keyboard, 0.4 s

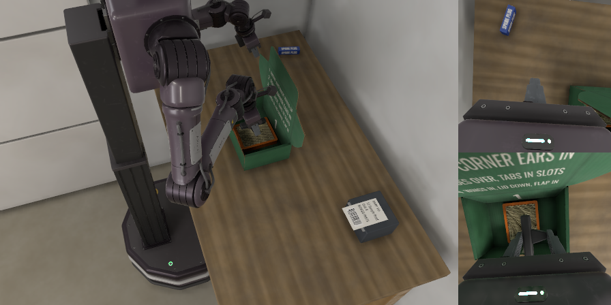R 83 1109 870, 24 97 8, 31 0 -95, 49. L 101 1099 1203, 32 94 10, 30 0 -95, 0. Base. Camera 1235, 0 82 57, 100 0 0

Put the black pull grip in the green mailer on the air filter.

R> d21 f39 w11 q1 x6
